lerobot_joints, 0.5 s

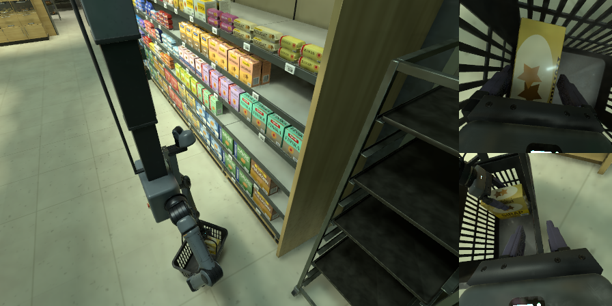R joints 14 56 -120 89 52 -3 -132, 158 -272 281, 57 46 -68, 63 -78 0, 45. L joints 30 4 -125 53 4 -26 -104, 244 -28 142, 27 -33 -90, -78 -63 0, 94. Torso joints 92. Base. Camera -94 -1041 2005, 36 67 -65, 88 -48 -1
{"right_j1.pos": 14.2, "right_j2.pos": 56.2, "right_j3.pos": -119.5, "right_j4.pos": 88.9, "right_j5.pos": 52.1, "right_j6.pos": -2.8, "right_j7.pos": -132.0, "right_grip.pos": 48, "left_j1.pos": 29.7, "left_j2.pos": 4.3, "left_j3.pos": -125.2, "left_j4.pos": 52.9, "left_j5.pos": 3.6, "left_j6.pos": -26.0, "left_j7.pos": -103.8, "left_grip.pos": 100, "t1.pos": 92.1, "forward.pos": 0.0, "left.pos": 0.0, "turn_left.pos": 0.0}

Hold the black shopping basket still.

{"right_j1.pos": 14.2, "right_j2.pos": 56.2, "right_j3.pos": -119.5, "right_j4.pos": 89.0, "right_j5.pos": 52.1, "right_j6.pos": -2.8, "right_j7.pos": -132.0, "right_grip.pos": 48, "left_j1.pos": 41.5, "left_j2.pos": 17.6, "left_j3.pos": -121.0, "left_j4.pos": 87.4, "left_j5.pos": -4.7, "left_j6.pos": -43.0, "left_j7.pos": -102.6, "left_grip.pos": 57, "t1.pos": 92.1, "forward.pos": 0.1, "left.pos": 0.1, "turn_left.pos": 0.0}
